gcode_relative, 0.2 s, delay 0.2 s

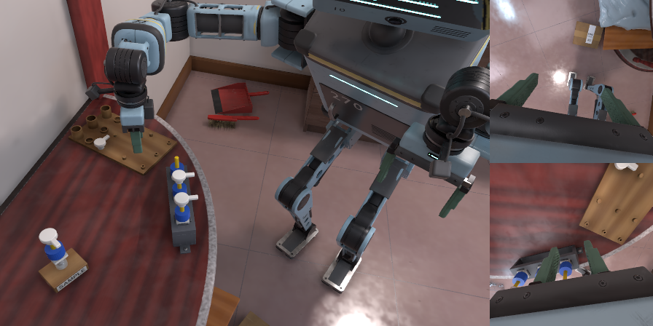R 539 -382 153, 0 0 -100, -66 -75 0, 44. L 380 206 297, 0 0 -100, 0 -100 0, 110. Base. Camera 961 229 805, -59 -40 -70, -63 77 9

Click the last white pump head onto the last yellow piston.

T1 G91 G1 X0.0 Y-45.9 Z-22.5 A0.2 B0.2 C7.0 S44.0
